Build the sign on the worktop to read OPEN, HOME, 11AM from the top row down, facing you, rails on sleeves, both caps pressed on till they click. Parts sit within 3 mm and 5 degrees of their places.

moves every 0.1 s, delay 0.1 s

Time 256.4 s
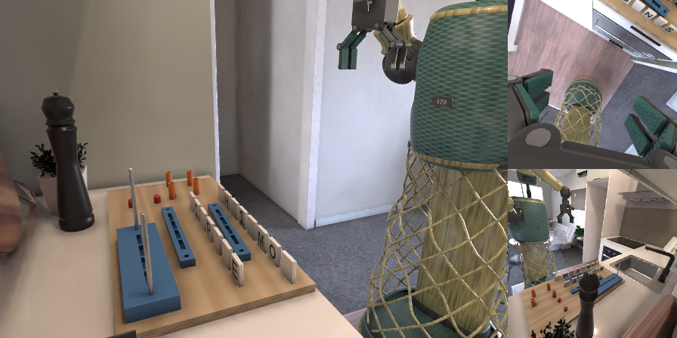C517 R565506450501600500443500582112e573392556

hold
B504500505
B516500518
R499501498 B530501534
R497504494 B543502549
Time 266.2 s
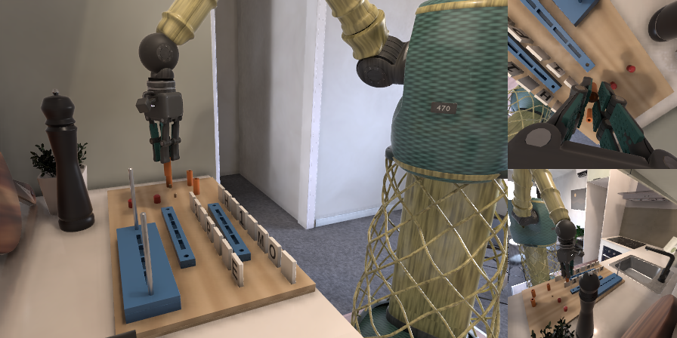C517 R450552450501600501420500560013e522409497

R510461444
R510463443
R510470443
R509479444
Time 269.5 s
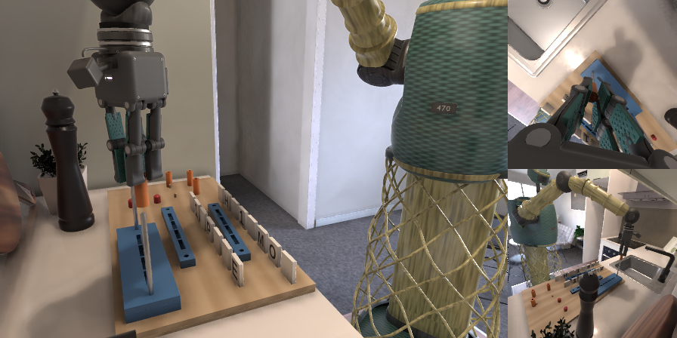C517 R462538364501600500420501559013e535437451

R501505500
R501505500
R500505500
R500505500
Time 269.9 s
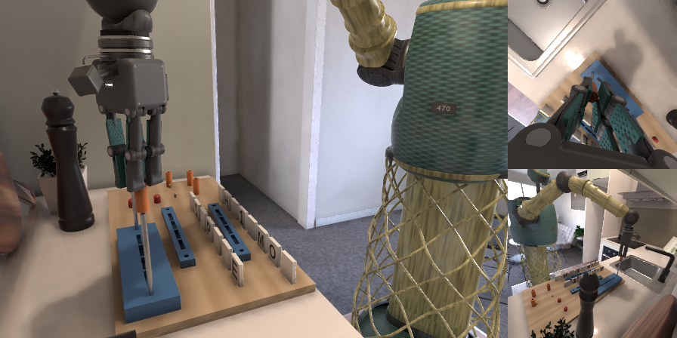C517 R462540364501600499420501560013e535438450

R501505500
R501505500
hold
hold
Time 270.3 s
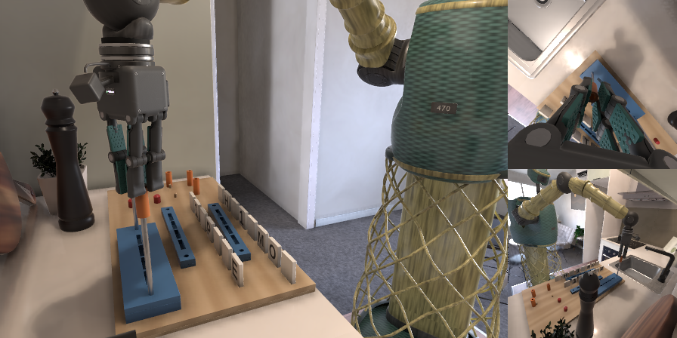C517 R462542364501600499420501560013e535438450

hold
R500502500
R500506500
R500514500
R500522500
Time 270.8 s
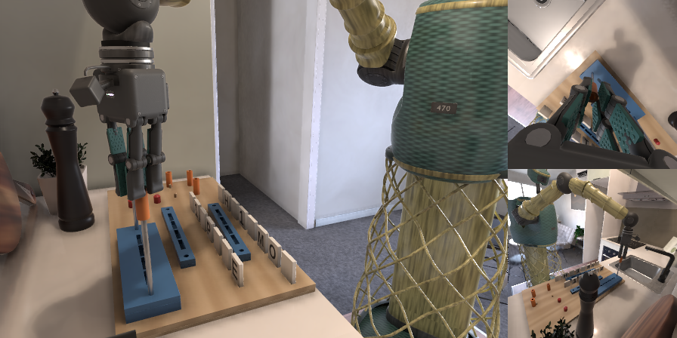C517 R462543364501600499420501560013e534439450

R500529500
R500532500
R501533500
R501534500
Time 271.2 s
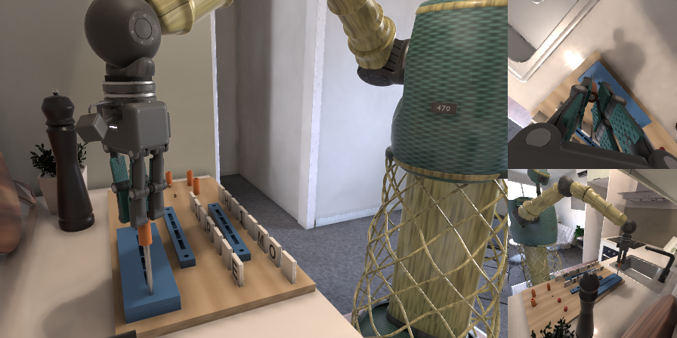C517 R462556364501600500420501560013e532446447

R500533499
R500532500
R500525500
R500518500
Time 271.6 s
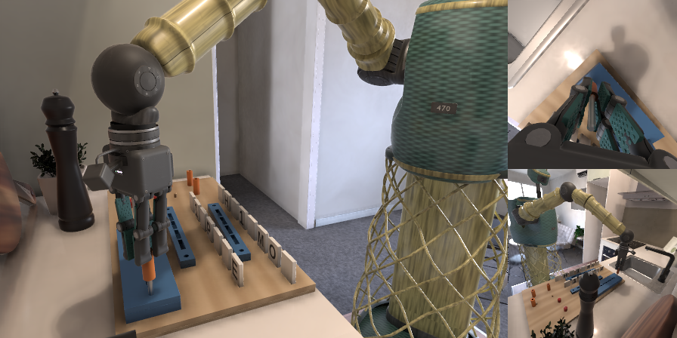C517 R462569364501600500420501560013e530453445

R500510500
R501506500499500500518
hold
R500501500
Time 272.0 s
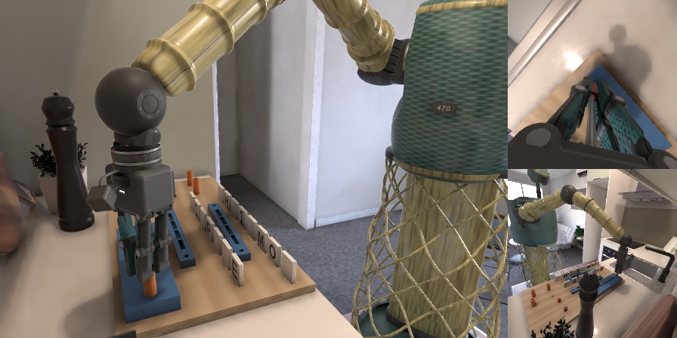C517 R463573364501600499420502560018e529454445

hold
hold
hold
R500498500e504499497
R500493500e504497498
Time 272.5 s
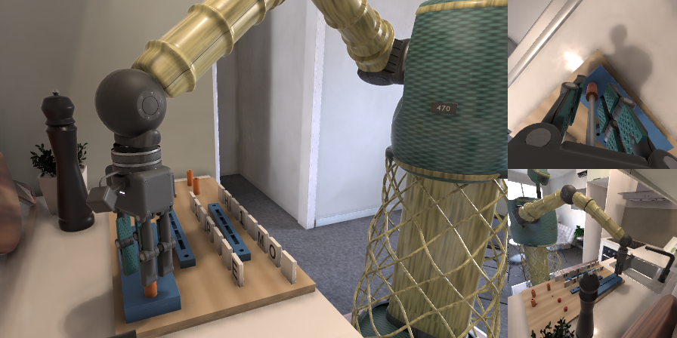C517 R462573364501600499420502560031e530454444

R501483500
R501473500
R501465500
R501462502
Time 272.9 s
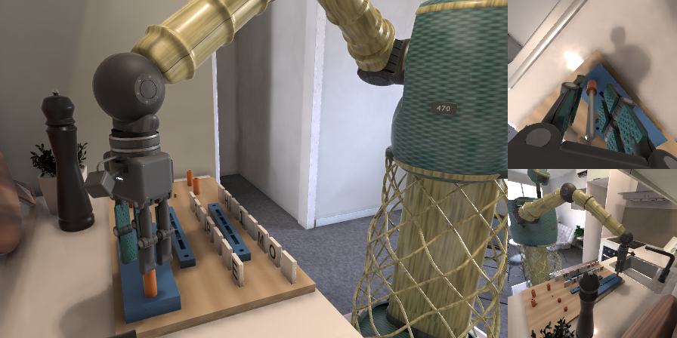C517 R462565364501600498420502560031e532448446

R503461507
R506462515501500500500
R511467528
R515475541
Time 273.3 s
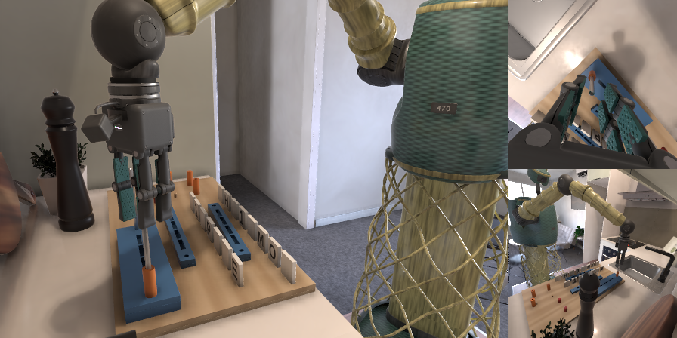C517 R464549369501600499420501560031e536434452

R516485550
R514493555
R510499556
R507501557
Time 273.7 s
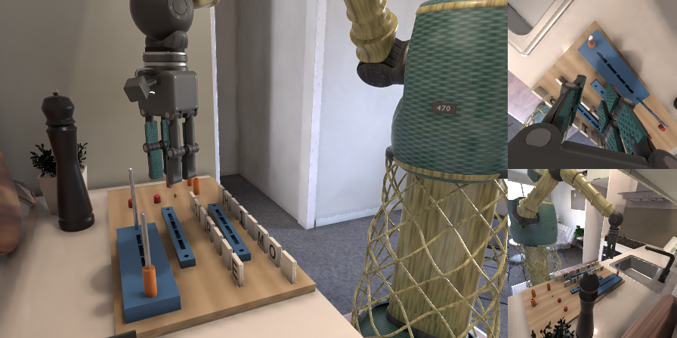C517 R471543390501600498420501559031e540416466

R504501558
R501500558
R498501557
R494502557502501499500
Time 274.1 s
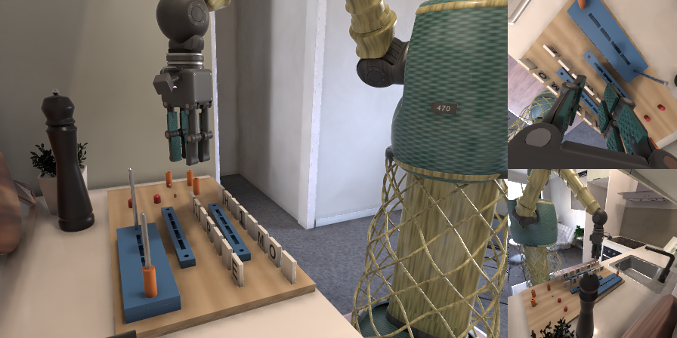C517 R472542414501600498420502559031e539406480

R492507556
R490513556501500500500
R489522556
R488530556501500500500
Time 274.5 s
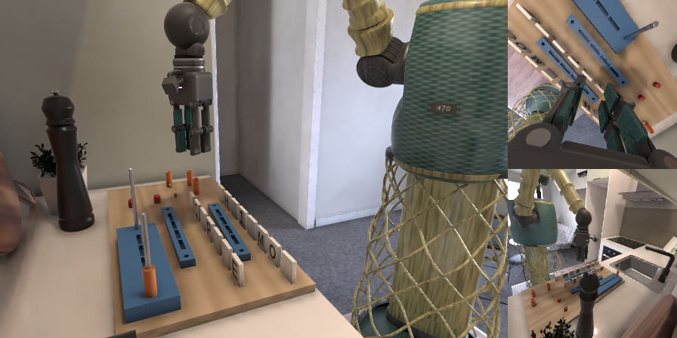C517 R469546438501600499420501560031e534402493

R488535556
R489537555
R491537555
R492537555
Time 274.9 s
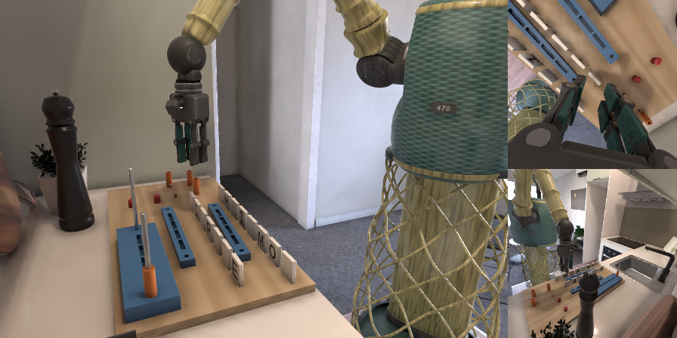C517 R464561462502600500420502560031e522406503

R495532549
R497526540501500500500
R499517525
R500508512
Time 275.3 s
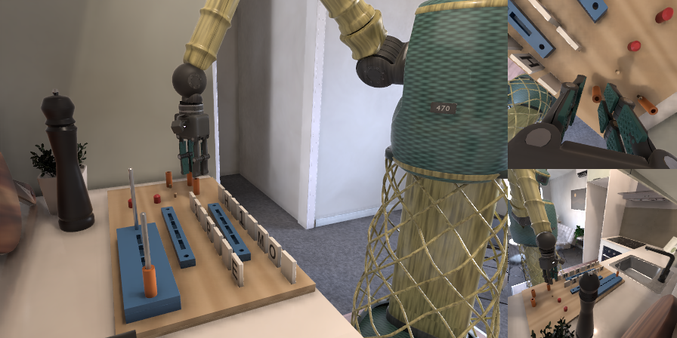C517 R462574482502600500420502560031e514411511

R501503504
R501500501
hold
hold
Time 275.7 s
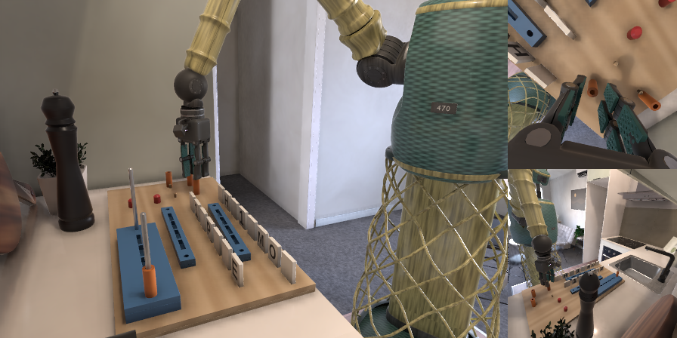C517 R462575484502600500420501560031e514411511

R500505499
R500509499
R500510500
R500508500
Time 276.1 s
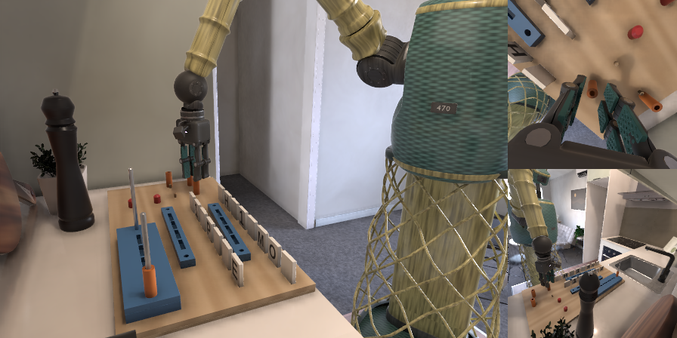C517 R462577484502600500420501560031e512413510

R501505500
hold
hold
R501500500500500500469
